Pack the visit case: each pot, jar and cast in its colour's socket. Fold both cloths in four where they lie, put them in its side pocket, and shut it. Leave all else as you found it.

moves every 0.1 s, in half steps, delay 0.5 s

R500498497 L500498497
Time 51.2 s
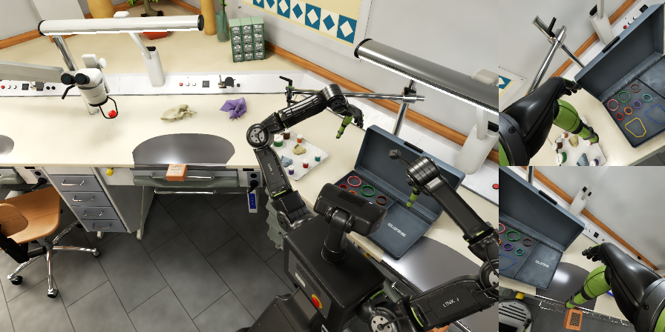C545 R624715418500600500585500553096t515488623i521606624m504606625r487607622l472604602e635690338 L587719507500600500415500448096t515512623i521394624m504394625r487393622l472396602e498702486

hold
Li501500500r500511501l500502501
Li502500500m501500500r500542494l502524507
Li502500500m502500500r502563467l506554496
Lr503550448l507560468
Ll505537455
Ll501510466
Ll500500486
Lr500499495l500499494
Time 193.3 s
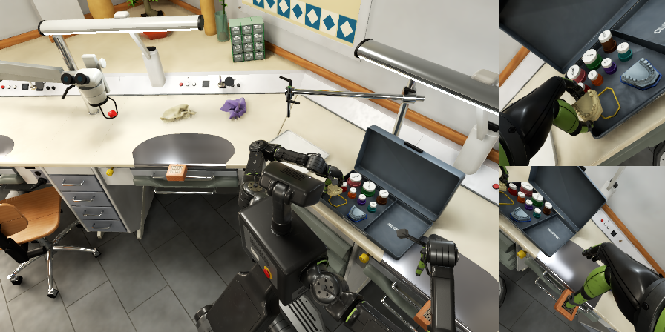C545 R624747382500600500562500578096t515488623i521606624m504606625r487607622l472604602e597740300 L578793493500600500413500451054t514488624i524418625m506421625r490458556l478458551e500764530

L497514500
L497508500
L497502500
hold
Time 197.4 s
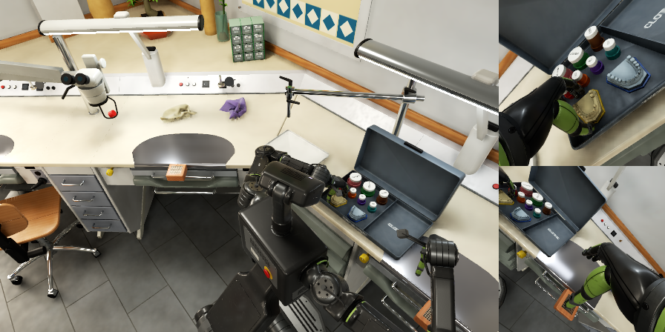C545 R623747382500600500562500578096t515488623i521606624m504606625r487607622l472604602e597740300 L581802490500600500412500452065t515493624i524413625m506413625r490460563l478460555e502769528

L497490500
L500482500
L500476500
L497468503
L495462506
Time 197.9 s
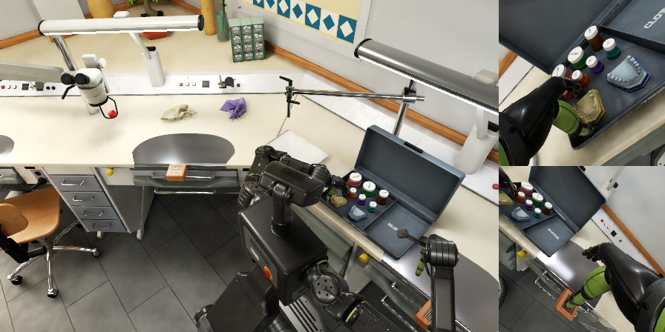C545 R623747382500600500562500578096t515488623i521606624m504606625r487607622l472604602e597740300 L581802490500600500412500452065t515493624i524413625m506413625r490460566l479461559e502769528

L488456513500498500500
L480446520e482466511
L469440526500492500500
L456436531500484500500
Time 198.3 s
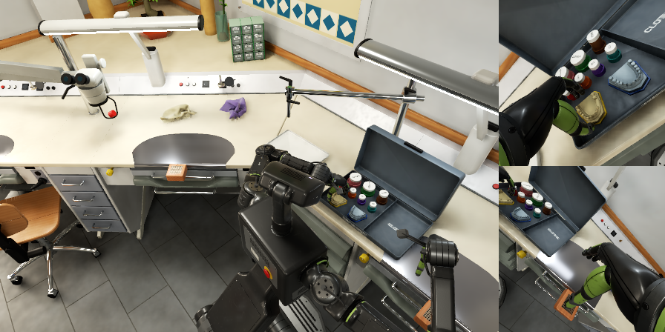C545 R623747382500600500562500578096t515488623i521606624m504606625r487607622l472604602e597740300 L581798490500600500412500452065t515493624i524413625m506413625r490460566l479461560e503767529

L448438531500478500500
L445436531500476500500
L447436533500478500500e459446507
Re499500499 L447438533500478500500e452436506
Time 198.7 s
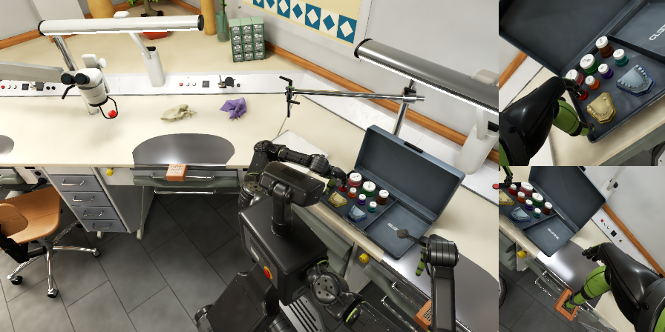C545 R623747382500600500562500578096t515488623i521606624m504606625r487607622l472604602e597740300 L577787494500600500414500449065t515493624i524413625m506413625r490460566l479461560e500761530

L447436533499478501500e452438500
L447436533499478501500e454448497
L447436533500476500500e452450494
L448438531500476500500e454454491
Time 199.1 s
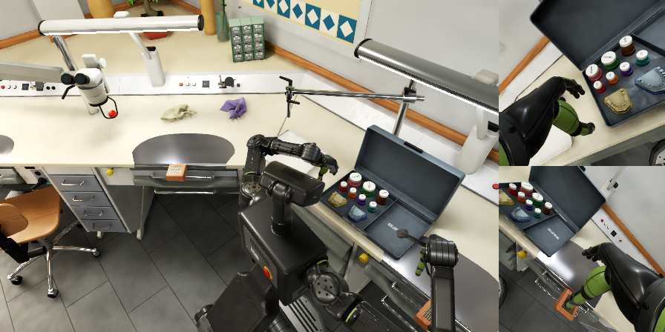C545 R623747382500600500562500578096t515488623i521606624m504606625r487607622l472604602e597740300 L566774501501600500424501435065t515493624i524413625m506413625r490460566l479461560e492752532

L455446527500480500500e463464491
L469462520499486501500e474474493
L484480512e486484495
L493492505501498501500e494492497
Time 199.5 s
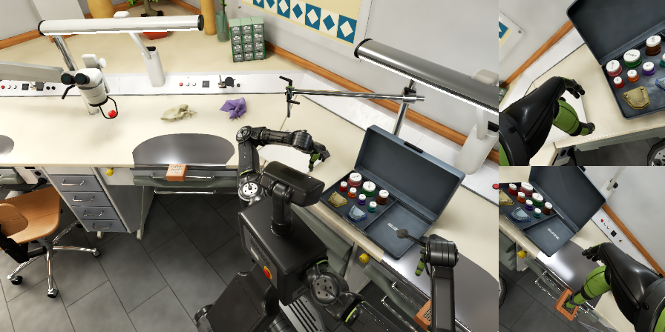C545 R623747382500600500562500578096t515488623i521606624m504606625r487607622l472604602e597740300 L555761508501600500436500423065t515493624i524413625m506413625r490460566l479461560e482740532

hold
hold
hold
hold
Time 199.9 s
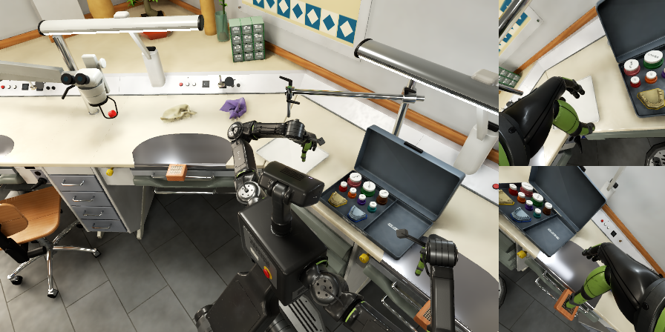C545 R623747382500600500562500578096t515488623i521606624m504606625r487607622l472604602e597740300 L548752513500600499445500417065t515493624i524413625m506413625r490460566l479461560e475735530

hold
L500500500
hold
hold
L500498500
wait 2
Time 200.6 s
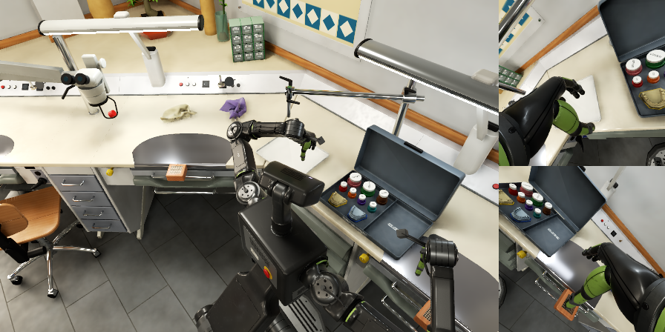C545 R623747382500600500562500578096t515488623i521606624m504606625r487607622l472604602e597740300 L548752513500600500445500417065t515493624i524413625m506413625r490460566l479461560e475734530

B499504505
B496511513
B493520522
R492494506499498499500 B491528531
B488535540
R495496503 B485542548
B483548555
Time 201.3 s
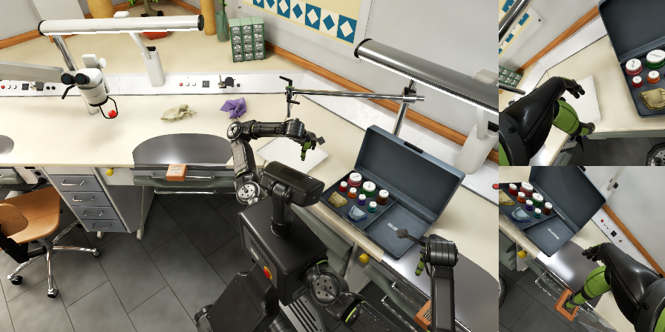C545 R623748384499600500562500579096t515488623i521606624m504606625r487607622l472604602e597740303 L547752513500600501446500416065t515493624i524413625m506413625r490460566l479461560e472734531

B481553561
B479557566
B477560570
B475563573
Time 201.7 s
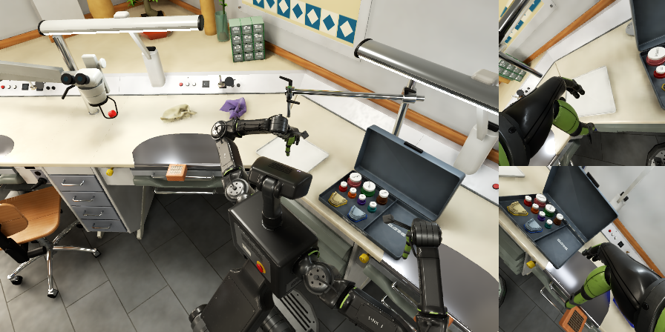C545 R613747405500600500552500585096t515488623i521606624m504606625r487607622l472604602e596740324 L524752526500600500455500411065t515493624i524413625m506413625r490460566l479461560e444734535

B475565575
B475566576
B475566576
B475565575
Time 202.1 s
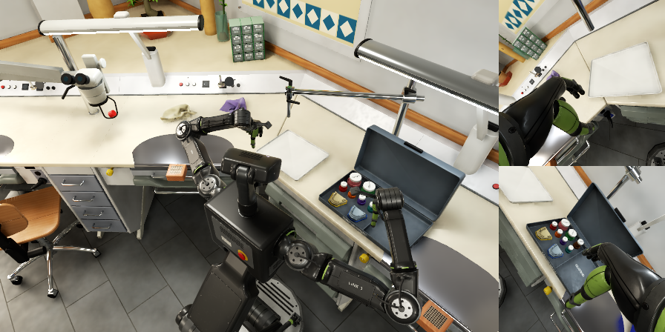C545 R591747439500600500536500593096t515488623i521606624m504606625r487607622l472604602e588740357 L481752541500600500472500404065t515493624i524413625m506413625r490460566l479461560e399734536

B476562572
B478558568
B480554563
B482550557
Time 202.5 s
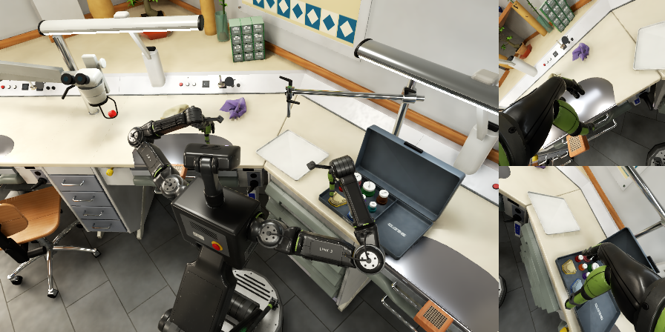C545 R555747473500600500514500599096t515488623i521606624m504606625r487607622l472604602e571740393 L425752549500600500494500400065t515493624i524413625m506413625r490460566l479461560e346734525

B484544551
B486537543
B489530535
B492523526
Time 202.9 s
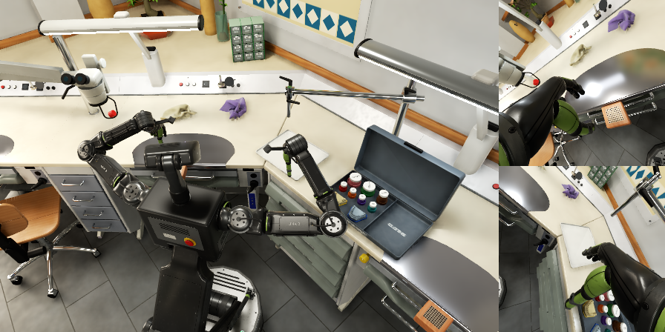C545 R515747498500600500493500600096t515488623i521606624m504606625r487607622l472604602e549740422 L372752544500600500515500401065t515493624i524413625m506413625r490460566l479461560e302734505

B496515517
B498507508
hold
hold
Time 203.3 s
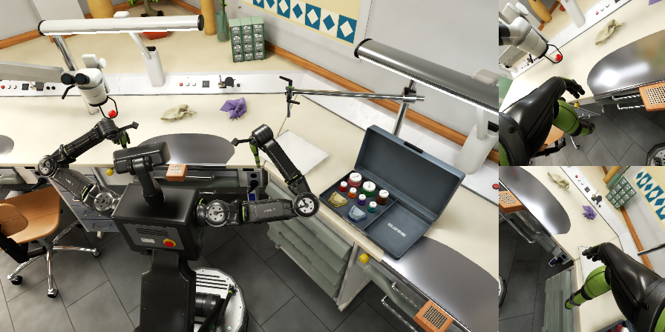C545 R486747509500600500478500598096t515488623i521606624m504606625r487607622l472604602e532740438 L337752534500600500530500404065t515493624i524413625m506413625r490460566l479461560e276734487

hold
hold
hold
hold
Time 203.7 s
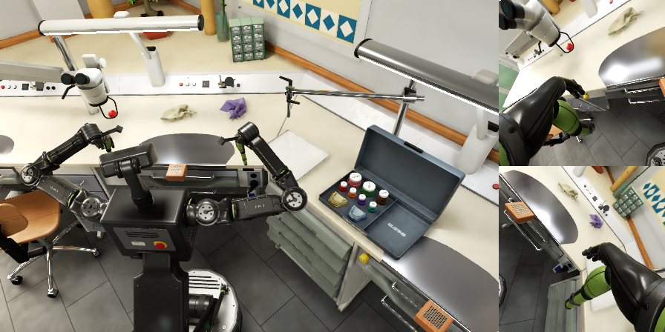C545 R477747512500600500474500597096t515488623i521606624m504606625r487607622l472604602e527740441 L327752530500600500534500406065t515493624i524413625m506413625r490460566l479461560e270734482

R494498500500500503500
R487500502499500507500
R478500504498500514500
R465498506497500521500
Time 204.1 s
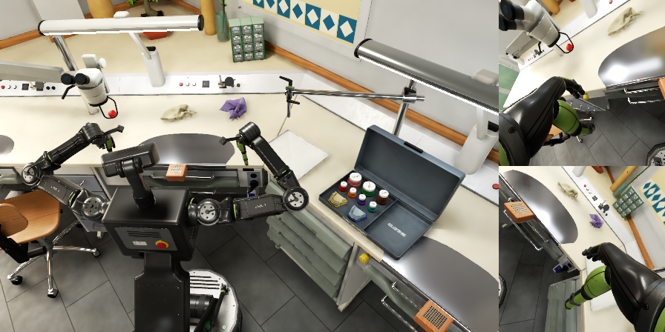C545 R478747512500600500474500597096t515488623i521606624m504606625r487607622l472604602e527740442 L328752530500600500534500406065t515493624i524413625m506413625r490460566l479461560e270734482

R454494510493500529500
R445492510492500536500
R437490511491502543500
R428484511487504550500
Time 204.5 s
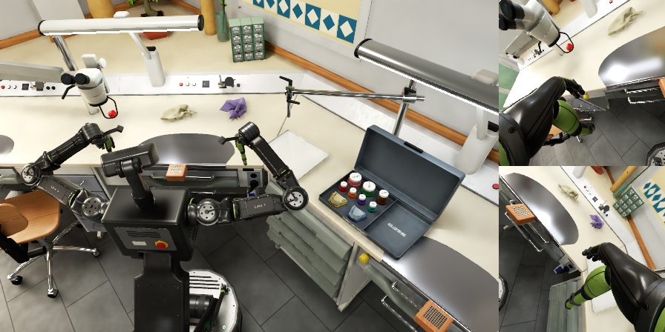C545 R475747512496600499474500597096t515488623i521606624m504606625r487607622l472604602e527740442 L328752530500600500534500406065t515493624i524413625m506413625r490460566l479461560e270734482

R423474511482506556500
R421466513477508562500
R423456517471510568500e497496519
R429446522465514576500e495492517
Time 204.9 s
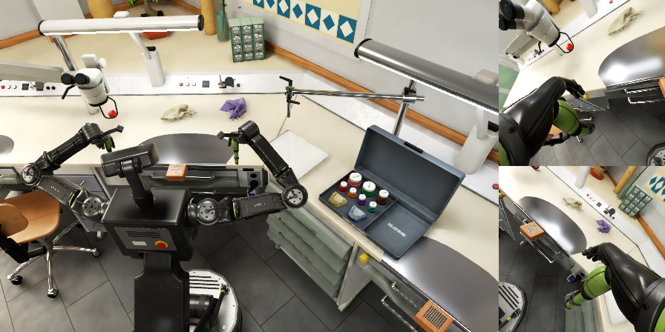C545 R464746514473596494474499597096t515488623i521606624m504606625r487607622l472604602e527740445 L328752530500600500534500406065t515493624i524413625m506413625r490460566l479461560e270734482

R437438532458518580500
R449432543449522584500
R465430557442524585500
R486430570436528590500
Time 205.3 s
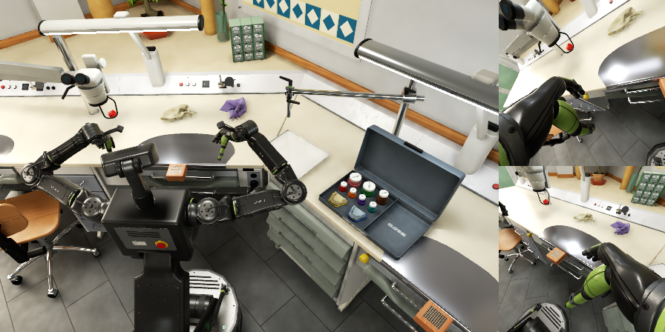C545 R446740517435574483479504598096t515488623i521606624m504606625r487607622l472604602e526739450 L328752530500600500534500406065t515493624i524413625m506413625r490460566l479461560e270734482

R505436582426530595500e495502520
R526442588418530601500e495500517
R546450584411528603500
R561464573407524604500
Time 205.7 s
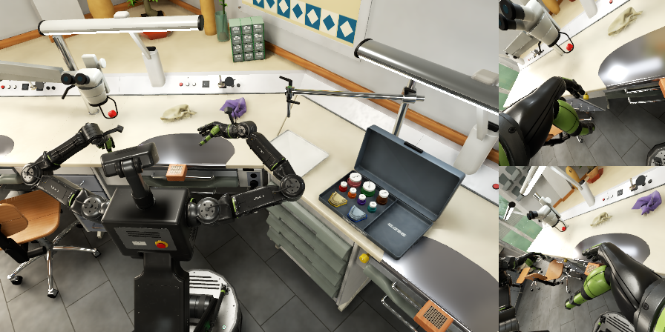C545 R432724525404517478483527595096t515488623i521606624m504606625r487607622l472604602e525739455 L328752530500600500534500406065t515493624i524413625m506413625r490460566l479461560e270734482

R567476557408518606500
R566490543411514606500
R560504532415510604500
R550514526418510601500
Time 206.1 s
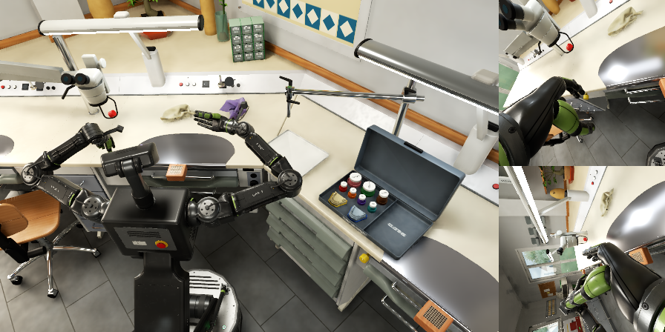C545 R435708544417445511469561573096t515488623i521606624m504606625r487607622l472604602e524739460 L328752530500600500534500406065t515493624i524413625m506413625r490460566l479461560e270734482

R538524521423510598500
R526528516430512593500e496490507
R520534510434516589500e493482510
R514534502438518584500
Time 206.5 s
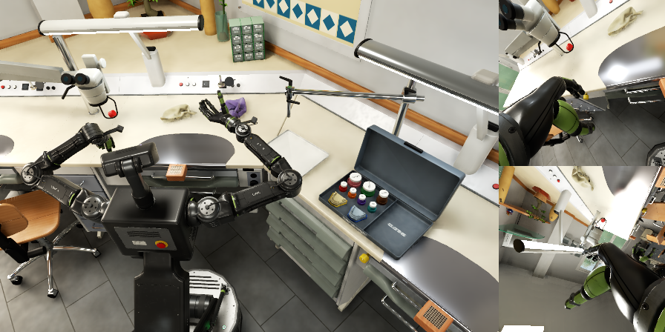C545 R451704559476429566426557535096t515488623i521606624m504606625r487607622l472604602e524739458 L328752530500600500534500406065t515493624i524413625m506413625r490460566l479461560e270734482

R508540494441520581500
R505544488445522577500
R500544482449524572500e493486510
R497542476450526568500
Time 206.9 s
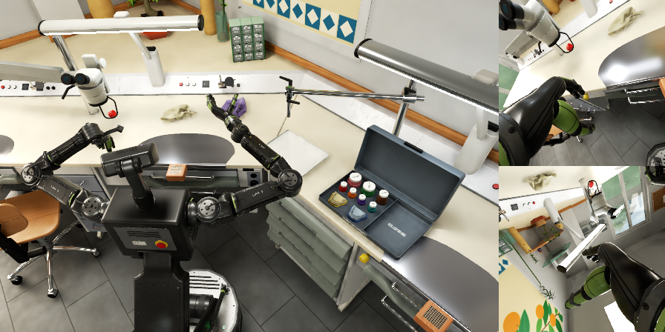C545 R461711565520475595403509523096t515488623i521606624m504606625r487607622l472604602e523737459 L328752530500600500534500406065t515493624i524413625m506413625r490460566l479461560e270734482

R495540469454528564500
R494538468457530558500
R494538465459530552500
R494534465462530546500
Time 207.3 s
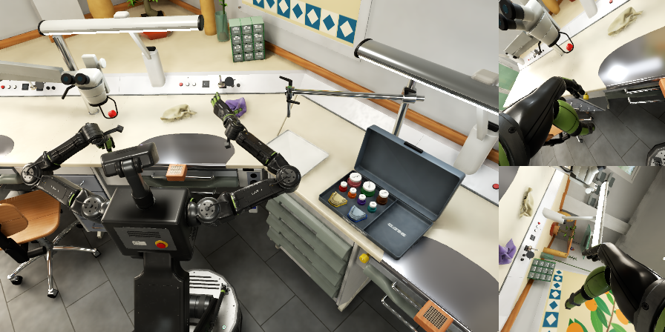C545 R463723563532533589416467543096t515488623i521606624m504606625r487607622l472604602e522735462 L328752530500600500534500406065t515493624i524413625m506413625r490460566l479461560e270734482

R494532465464530540500
R494528465467528534500
R497526465469526529500
R498522469473524524500
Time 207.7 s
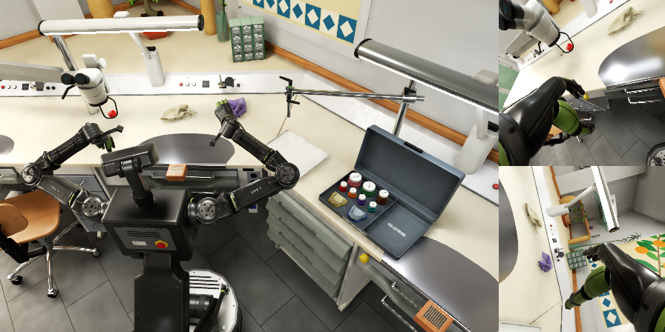C545 R462734556524573564447455572096t515488623i521606624m504606625r487607622l472604602e521733464 L328752530500600500534500406065t515493624i524413625m506413625r490460566l479461560e270734482

R500518473477522520500
R500514476481518515500
R499510480485514511500
R498506485491510508500
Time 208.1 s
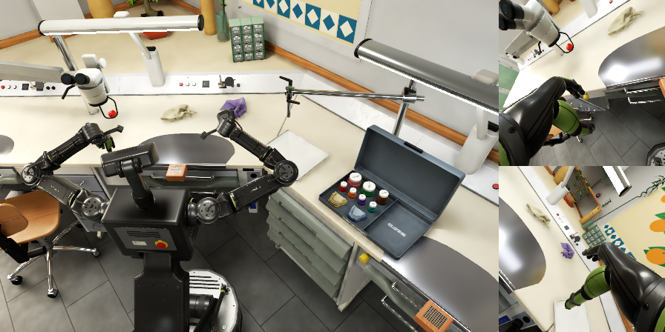C545 R460742548511592538477465591096t515488623i521606624m504606625r487607622l472604602e520732466 L328752530500600500534500406065t515493624i524413625m506413625r490460566l479461560e270734482

R498502490495506506500
R500500494497504503500
hold
hold
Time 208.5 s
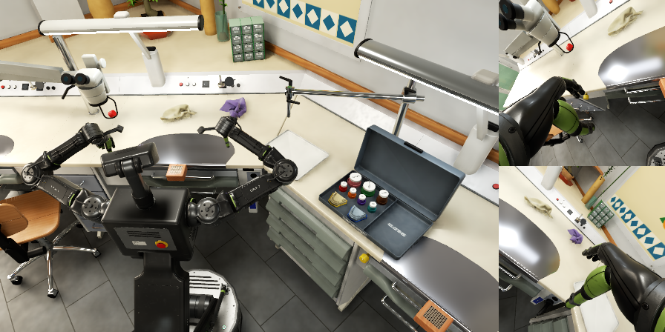C545 R460746542502598521495479598096t515488623i521606624m504606625r487607622l472604602e519731467 L328752530500600500534500406065t515493624i524413625m506413625r490460566l479461560e270734482

hold
hold
R501498496
hold
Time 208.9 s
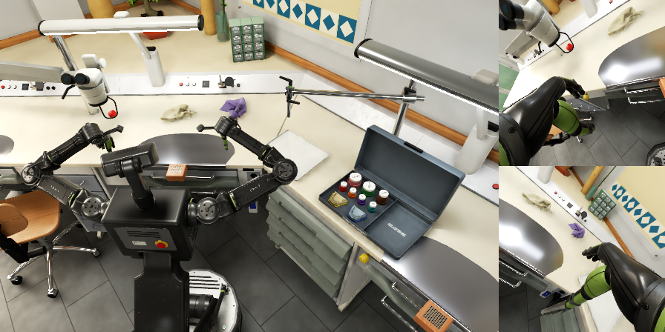C545 R459747540500598517500483598096t515488623i521606624m504606625r487607622l472604602e519731467 L328752530500600500534500406065t515493624i524413625m506413625r490460566l479461560e270734482

hold
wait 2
Rr500498500
Ri501500500m501500500r500475500l501490505
Ri502500500m502500500r501445484l504460505
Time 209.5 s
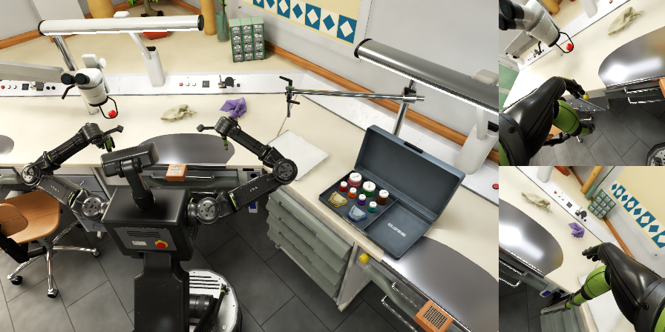C545 R459747540500598518500482598096t515488623i521606624m504606625r487607622l472604602e519731467 L328752530500600500534500406065t515493624i524413625m506413625r490460566l479461560e270734482

Ri502500500r502442458l507438483
Rr502464447l506450456
Rr501489464l503478457
Rr501499486l500499478
Rr501500496l501500494
Rr500500498l501500498
Rl500500498 B506501500
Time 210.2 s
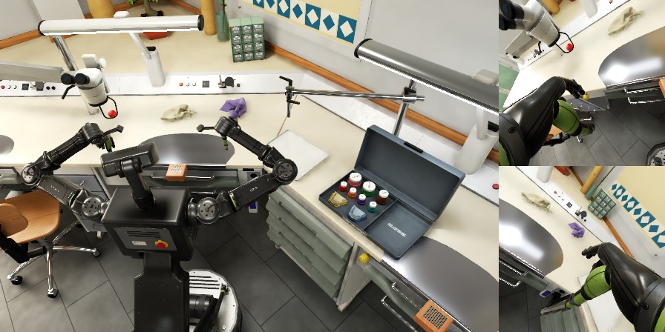C545 R459747540500598518500482598096t515488623i523605624m506606625r489544592l478548597e519731467 L328752530500600500534500406065t515493624i524413625m506413625r490460566l479461560e270734482

Rl500500498 B517503500
Rl500500498 B528505500
B538507500
B546508499
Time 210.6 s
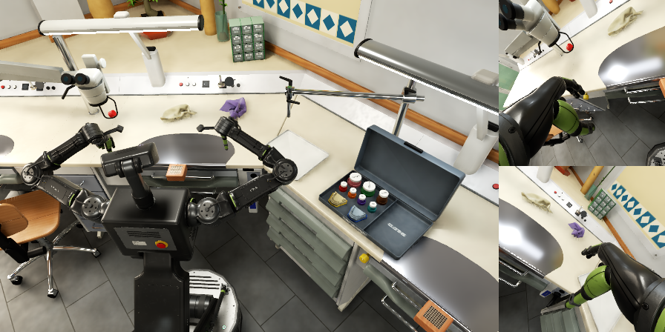C545 R459747540500598518500482598096t515488623i523606624m506606625r490540567l479539563e519731467 L328752530500600500534500406065t515493624i524413625m506413625r490460566l479461560e270734482

B552509499
R499498499 B556510500
B558511500
B558511499
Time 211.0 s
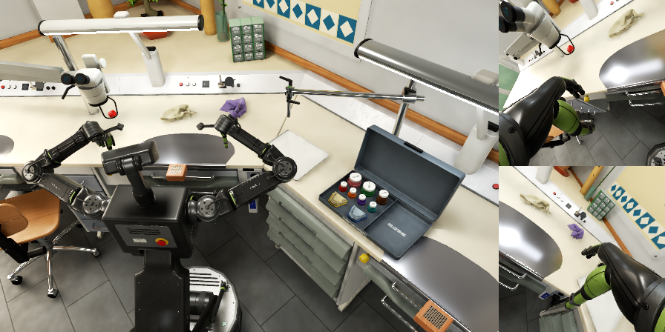C545 R459747547500598518500482598096t515488623i523606624m506606625r490540566l479539561e518731478 L327752538500600501534501406065t515493624i524413625m506413625r490460566l479461560e269734493

B556510499
B552509500
B545508500
B537507500
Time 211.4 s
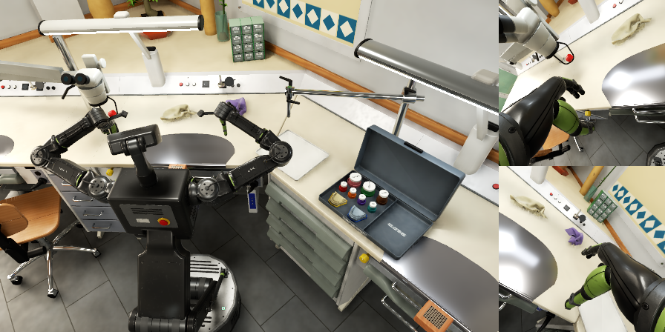C545 R457747571500598518500482598096t515488623i523606624m506606625r490540566l479539560e516731501 L325752562500600500534500406065t515493624i524413625m506413625r490460566l479461560e267734517

B527505500
B516503500
hold
hold
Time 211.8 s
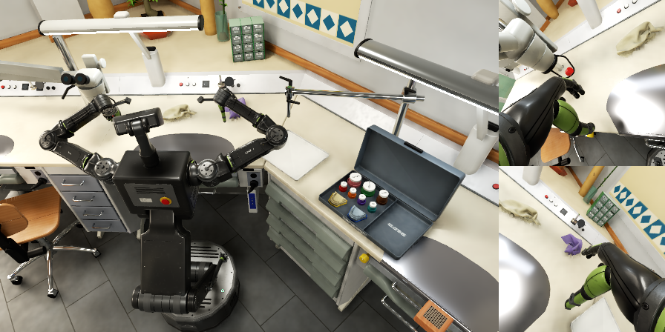C545 R454747596500599517501483599096t515488623i523606624m506606625r490540566l479539560e514731524 L323752587500600500533500406065t515493624i524413625m506413625r490460566l479461560e265734540

hold
hold
hold
hold
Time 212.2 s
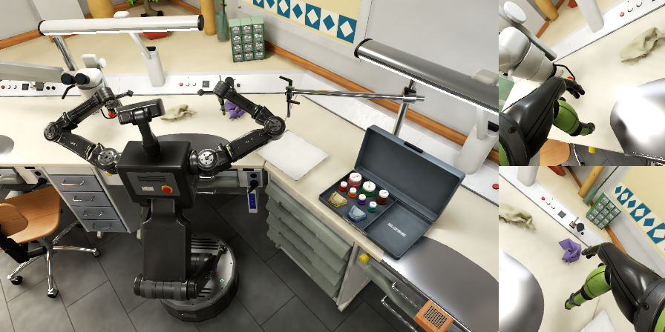C545 R453747606500598517501483598096t515488623i523606624m506606625r490540566l479539560e514731532 L322752597500600500533500406065t515493624i524413625m506413625r490460566l479461560e264734548

hold
hold
L512504508500504500500t500499500i500501500m500501500
L525510523503510500500
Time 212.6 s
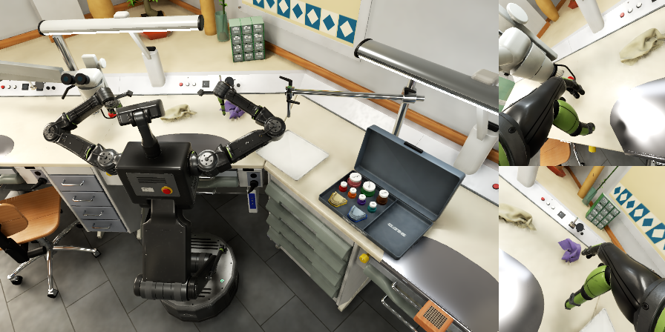C545 R454747604500598518501482598096t515488623i523606624m506606625r490540566l479539560e514731532 L322752595500600500533500406065t515493624i524413625m506413625r490460566l479461560e264734548

L541520542503516500500t500494500i500503500m500503500r500500499l500500499
L553526555503520500500t500497500m500503500l501500500
L560528559503522500500t500495500i500504500m500503500
L561528560503522500500t500499500m500502500
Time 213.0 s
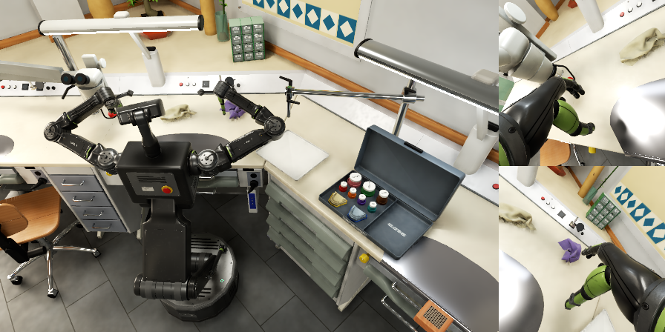C545 R454747605500598517501483598096t515488623i523606624m506606625r490540566l479539560e514731532 L322752596500600500533500406065t515493624i524413625m506413625r490460566l479461560e265734549

L560528559504522498500t500495500i500503500m500503500
R500498497 L560528559504522498500t500501500i500501500m501500500
L560528559506522500500t500495500i500503500m500503500e535506539
L560528559506522500500t499500500i500501500m500501500
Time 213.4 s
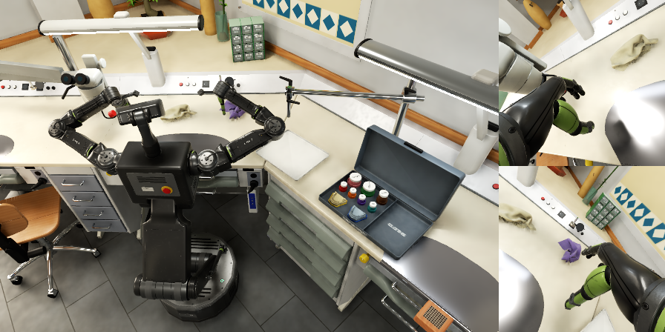C545 R454747605500598518501482598096t515488623i523606624m506606625r490540566l479539560e514731532 L332757606500600501521501402058t515489624i524416625m506416625r490460566l479461559e270735557

L557528559504522498500t500495499i500503500m500503499l500500499
L559530560504524498500t500499500m500503500l499500500
L559528560504524498500t500495500i500503500m500503500
L560528559504522498500t500500501m500502500r500500501
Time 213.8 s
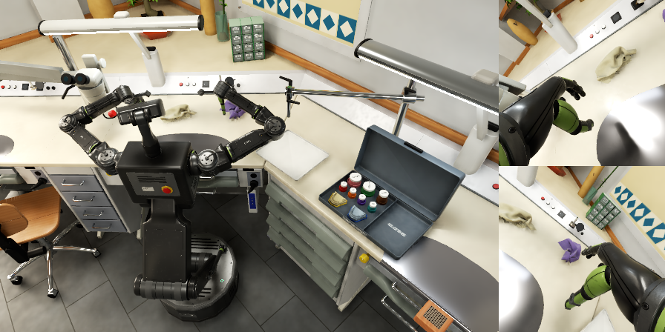C545 R454747605500598518501482598096t515488623i523606624m506606625r490540566l479539560e514731532 L345764619500600503505503400053t515487624i524419625m506418625r490460566l479461559e278737567

L558528558504522498500t500496500i500503500m500502500r499500500
L558528558506522500500t500501500i500500501m500501500l501500500
L559528560506522500500t500495499i500502500m500502500r500500499e556510531
L559528560504522498500t500501500i500501500m500500501r501500500
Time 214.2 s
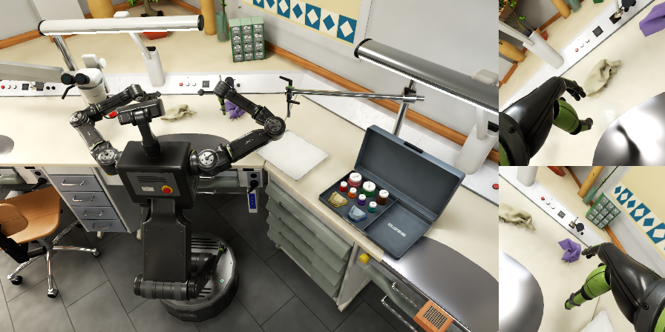C545 R454747605500598518501482598096t515488623i523606624m506606625r490540566l479539560e514731532 L358770633501600505487505401046t515483624i524422625m506422625r490460566l479461559e287740575

L554528556504522498500t500496500i500503500m500502500
L551530554504518498500t500501500i500501500m500501500
L544530547503512500500m500502500
L539532540501508499500
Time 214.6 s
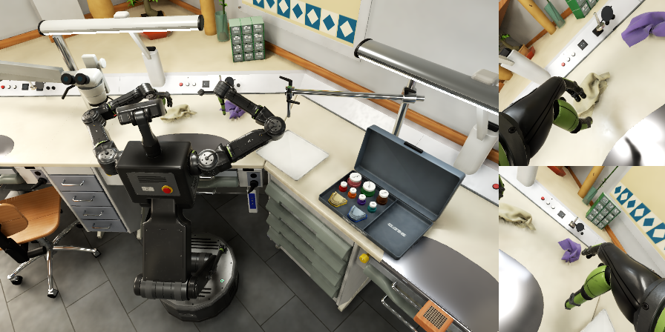C545 R454747605500598518501482598096t515488623i523606624m506606625r490540566l479539560e514731532 L371777646502600506471507405042t515481624i524424626m506424625r490460566l479461559e298743582

L535532539501508499500m500501500r499500500
L533532538501506499500t500499500i500501500m500501500
L536532538501506499500
L535532536501506499500
